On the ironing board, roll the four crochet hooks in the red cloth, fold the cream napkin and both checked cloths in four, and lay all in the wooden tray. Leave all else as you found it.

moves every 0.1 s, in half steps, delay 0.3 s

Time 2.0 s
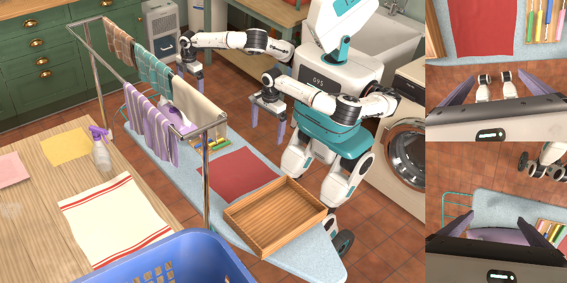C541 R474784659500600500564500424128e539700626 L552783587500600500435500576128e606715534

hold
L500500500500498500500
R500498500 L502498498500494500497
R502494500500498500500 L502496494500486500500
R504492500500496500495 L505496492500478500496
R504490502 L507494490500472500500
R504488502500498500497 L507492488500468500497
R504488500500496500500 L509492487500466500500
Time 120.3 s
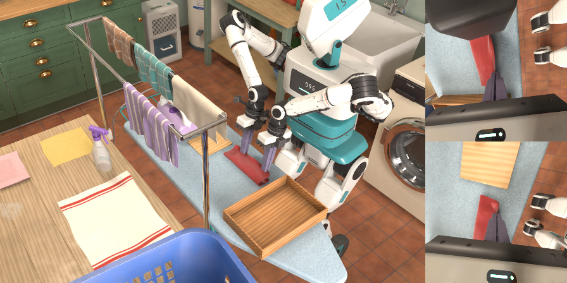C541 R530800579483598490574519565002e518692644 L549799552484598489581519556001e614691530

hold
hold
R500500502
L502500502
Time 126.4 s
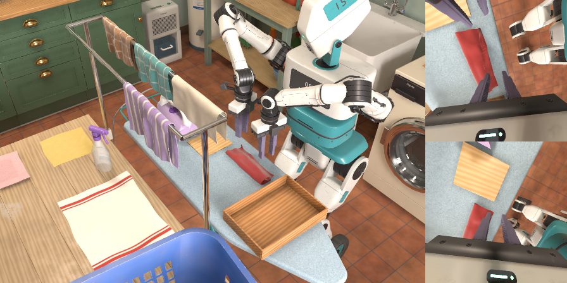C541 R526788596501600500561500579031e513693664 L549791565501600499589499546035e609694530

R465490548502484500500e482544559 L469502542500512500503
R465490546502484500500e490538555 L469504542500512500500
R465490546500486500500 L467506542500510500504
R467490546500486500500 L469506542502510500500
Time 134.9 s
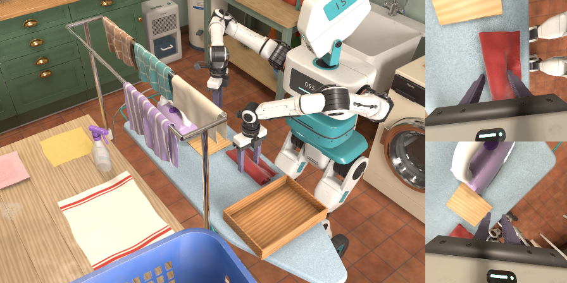C541 R504781625500600500535500594031e507715700 L533804561500600500581500558066e596705535

L500500500500500500497
hold
L500500500500500500497
hold
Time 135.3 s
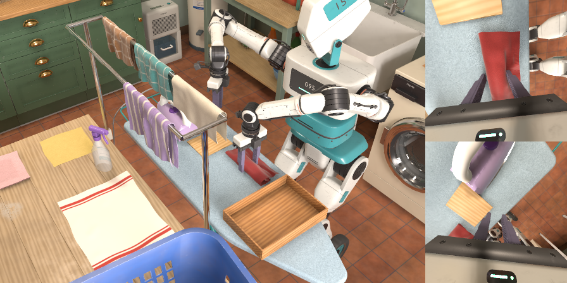C541 R504781625500600500535500594031e507715700 L533804561500600500581500558060e596705535

L500500500500500500497
hold
L500502500500500500497
hold
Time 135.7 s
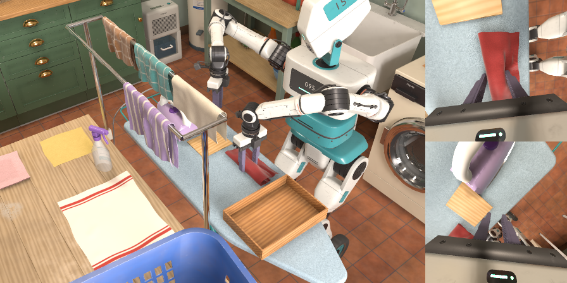C541 R504781625500600500535500594031e507715700 L533804561500600500581500558054e596705535

L500502500500500500497
hold
L496504496500500502497
hold
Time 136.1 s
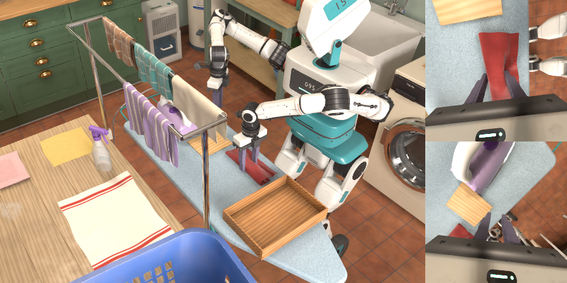C541 R504781625500600500535500594031e507715700 L533804561500600500581500558050e596705535

L496502496
hold
L494502496
hold
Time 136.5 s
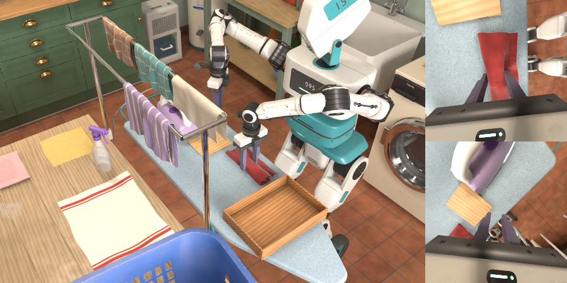C541 R504781625500600500535500594031e507715700 L534804562500600501581499558049e596705534

L494500496
L494498496498500502500
L492492493
L492486493
L496482498498500502497
L498478500498500502497
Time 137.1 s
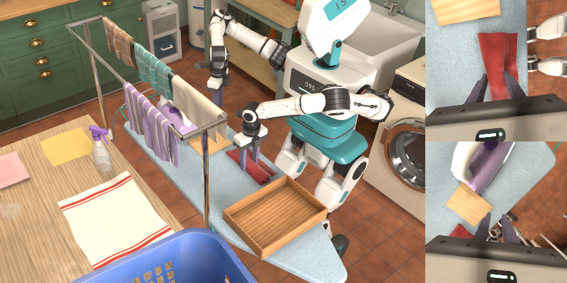C541 R504781625500600500535500594031e507715700 L533803562501600500581499558049e596705534

L498478500
L498478498500502500500
L498478496500502500497
L500478496500502500500
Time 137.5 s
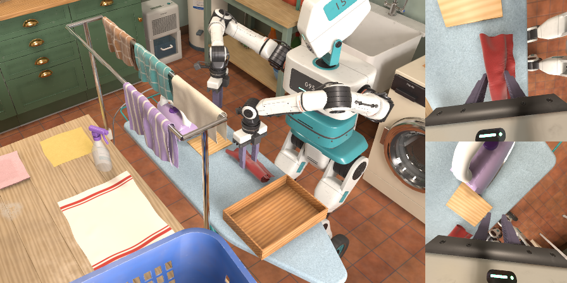C541 R504781625500600500535500594031e507715700 L532799561499600499581501558047e597703535

L500480496500504500500
L500480496500504500500
L500478496
L502478496500504498500
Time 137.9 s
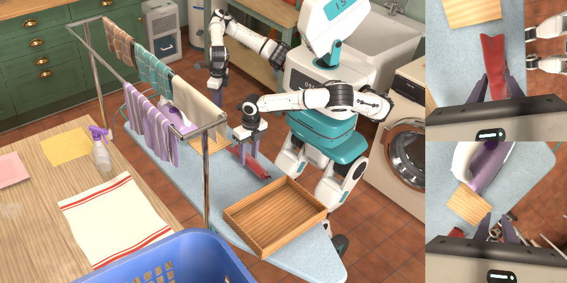C541 R504781625500600500535500594031e507715700 L532794560499600499582501557047e598701535

L502482496
L500486496500502500500
L500490498
L500492498
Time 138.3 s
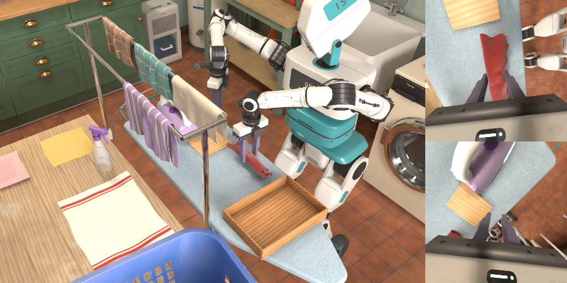C541 R504781625500600500535500594031e507715700 L533790560500600499584500554047e599700534

hold
hold
hold
hold
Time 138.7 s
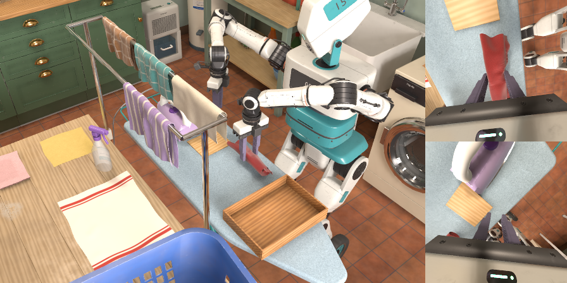C541 R504781625500600500535500594031e507715700 L533788559500600499584501554047e600699534

hold
L502494498498504500497
L502488494500508500500
L505476488500512500500
L507466482500516500500
L510462479500520500500
